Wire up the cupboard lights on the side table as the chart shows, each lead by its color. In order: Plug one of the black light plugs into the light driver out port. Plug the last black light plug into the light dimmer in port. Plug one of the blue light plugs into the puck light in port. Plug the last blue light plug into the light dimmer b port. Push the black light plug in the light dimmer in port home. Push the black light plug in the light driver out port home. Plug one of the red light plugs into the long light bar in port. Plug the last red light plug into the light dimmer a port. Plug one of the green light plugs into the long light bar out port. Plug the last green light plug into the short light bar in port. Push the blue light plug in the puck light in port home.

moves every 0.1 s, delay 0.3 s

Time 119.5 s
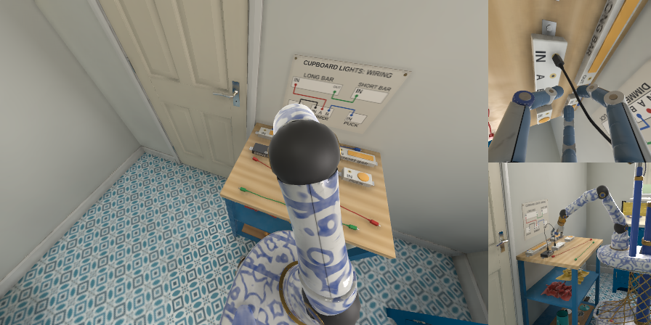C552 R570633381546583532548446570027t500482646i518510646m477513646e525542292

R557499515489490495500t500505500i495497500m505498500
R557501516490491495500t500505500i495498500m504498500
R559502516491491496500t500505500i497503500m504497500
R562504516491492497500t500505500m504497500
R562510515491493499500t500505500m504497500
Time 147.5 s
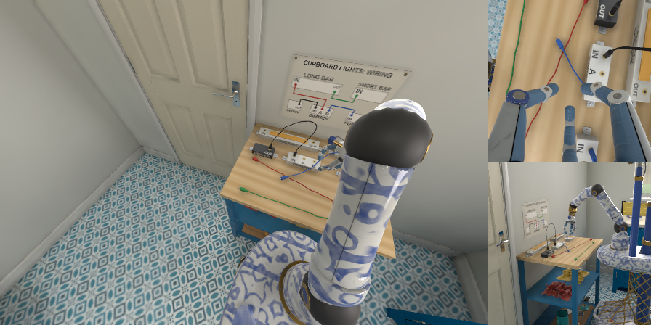C552 R577633352455589508564526572040t500472646i524514647m476514646e550544299

R472516508475511510500e500531529
R474519506477510509500e501530525
R476521505481508507500
R480521503487505505500
R485520500
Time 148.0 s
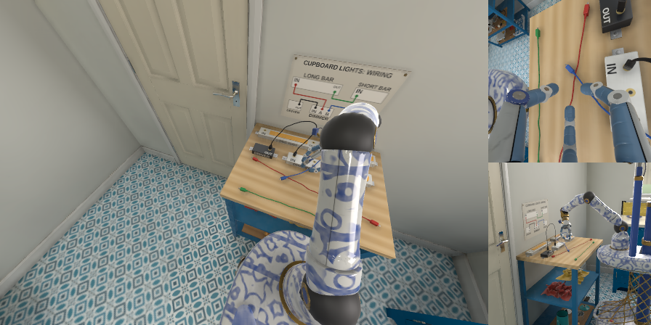C552 R561640355438576482567564538040t500472646i524514647m476514646e550559314

R491515499
R496507499
hold
R501500500
hold
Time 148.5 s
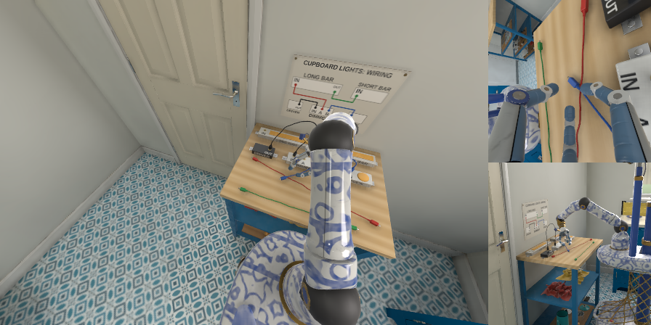C552 R553649356432569474565573523040t500472646i524514647m476514646e549565319

R498501499t500505500i496498500m504498500
R494501498
R489502496t500505500i496498500m504498500
R486504495t500502499i497498499m502498499
R484505494500501499500t500505498i493496497m507496497
R484506494t500501500i499499500m501499500
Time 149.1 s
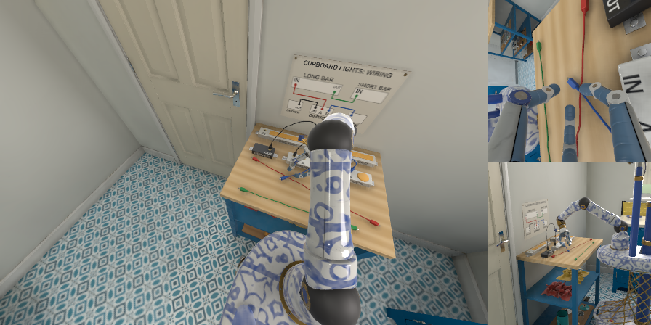C552 R552650355432569475565572523033t500476646i521512647m479513646e547564318

R485506495501501500500t500504499i495497498m504497498
R488507496t500506498i493496497m507496497
R492508497t500498501i502501501m498501501
R496510498e495505503
R499510500
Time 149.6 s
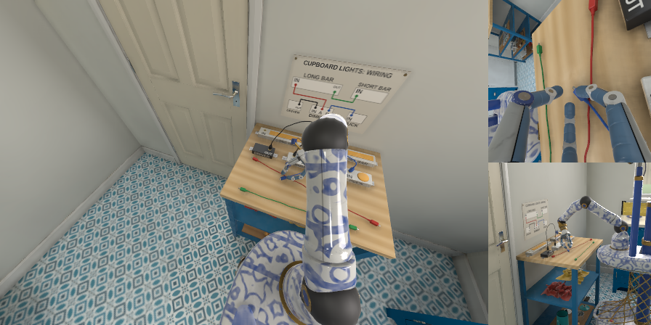C552 R544653352432569476566572523022t500481645i516509645m484509645e543562317

R500508500
R503506500m499501501
R506504501
R508502503
R508500503
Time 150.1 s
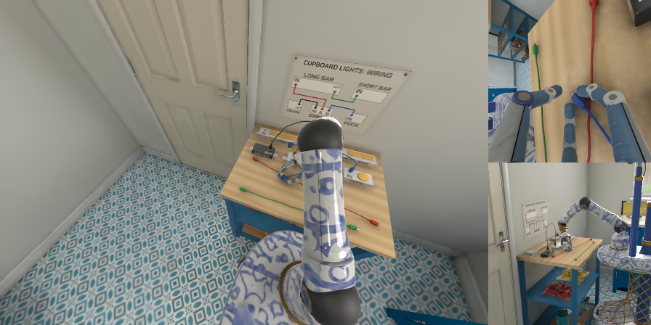C552 R542657352432569476565572523028t500478646i519511646m481511646e542564318

R506500502
R502502501i500502501
R499503499t500505500i496499500m504498500
R498504499m504498500
R498505500t500505500i496499500m504499500
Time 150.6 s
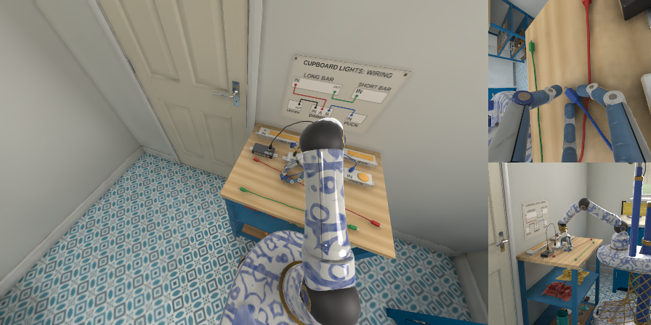C552 R545658353432569476565572523028t500478646i519510646m481511647e544566319

R499505500t500505500i496499500m504499500
Rt500505500i496500501m504500501
R499504499t500505500i496501501m504501501
Rt500505500i496501501m504501501
Rt500501500i498503500m501503500
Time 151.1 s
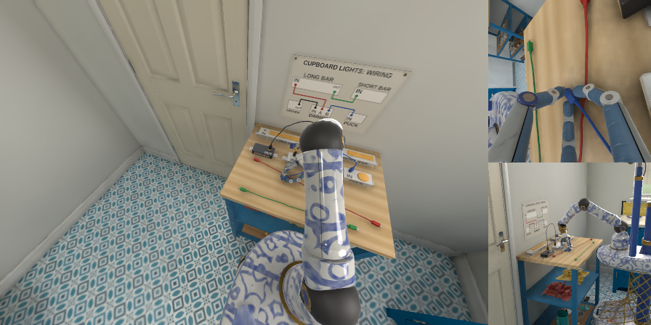C552 R545659353432569476566572523015t500485647i515505646m486505646e544567320

Rt500505498i493500498m507500498
Rt500509496i488497495m512497495
Rt500511494i485496493m514495493
hold
R499503499
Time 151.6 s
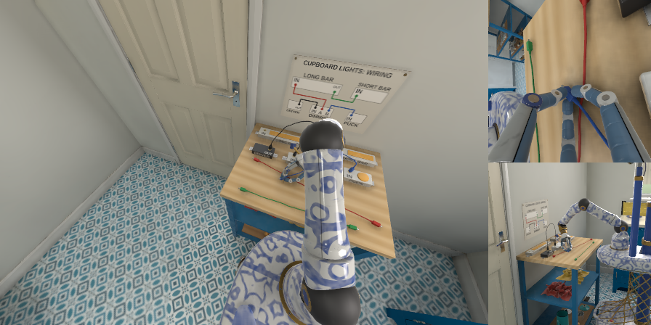C552 R545660353432569477565572523010t500488647i513503646m488503646e544567320

R500499500
R501491500
R504483502502499499500
R508476503505498498500
R511474505510496496500
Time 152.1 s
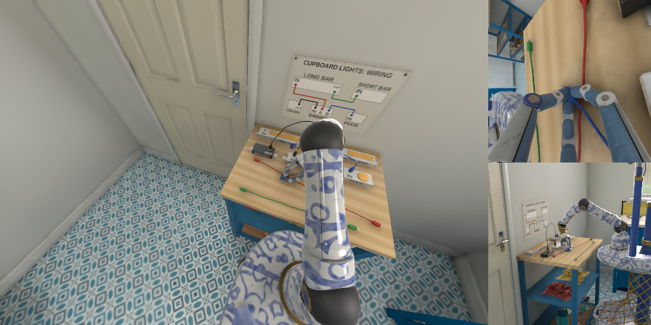C552 R545658353432569476565572523006t500492645i513504646m489503646e544566319

R514474505517493494500e495476482
R516477506522490492500
R517480506524488490500
R518483507524488489500
R518486507523488488500
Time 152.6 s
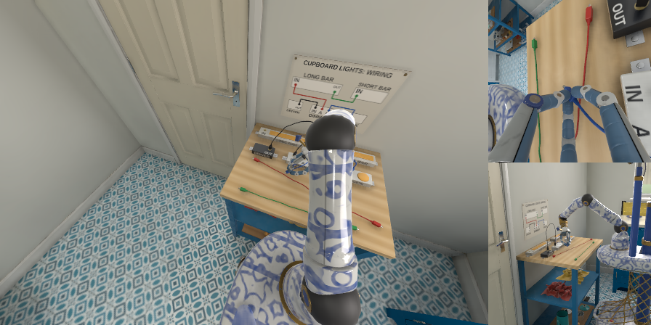C552 R552646356440579487568559545006t500493644i513504646m489503646e543555311

R517488507523487487500
R517489506522486486500
R518490506521486486500
R518492507521486485500e497484477
R517494507520487483500
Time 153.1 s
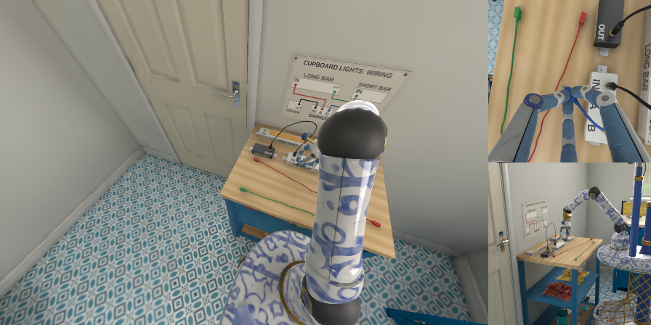C552 R561639361458590512561518577006t500493644i512504646m489503646e542543298

R517495507519487482500
R517496507519487482500
R518498507518486481500
R517500507517487480500
R517503508517487480500
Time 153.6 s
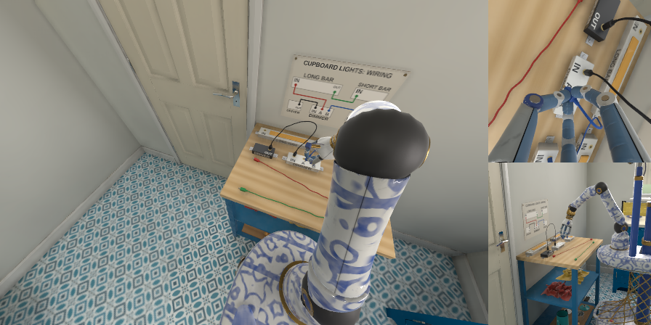C552 R571636365479591537538473588006t500493644i512504646m489503646e542536287

R516507507515489481500
R516511507512491483500
R512515505508494488500
R509518503504498494500
R505516502
